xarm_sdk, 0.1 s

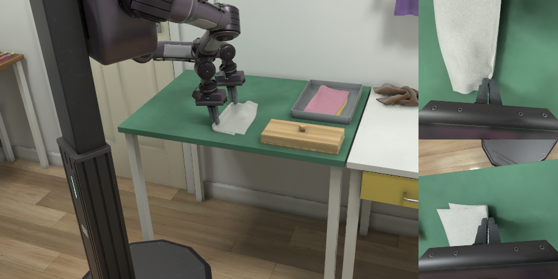R 414 60 26, 7 -11 -99, -52 84 -13, 2. L 574 157 25, 6 -12 -99, -53 84 -13, 2. Base. Camera -484 -1303 862, 47 74 -49, 82 -57 -7
right.set_servo_cartesian([414.0, 60.3, 26.2, -172.5, 0.1, -148.2])
right.set_gripper_position(17)
left.set_servo_cartesian([573.9, 157.0, 25.3, -172.4, -0.5, -147.8])
left.set_gripper_position(19)
base.move(0.0, 0.0, 0.0)

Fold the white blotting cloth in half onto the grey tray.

right.set_servo_cartesian([414.4, 60.8, 25.3, -172.6, 0.1, -148.2])
right.set_gripper_position(156)
left.set_servo_cartesian([573.9, 157.0, 25.2, -172.4, -0.4, -147.7])
left.set_gripper_position(158)
base.move(-0.1, 0.0, 0.0)
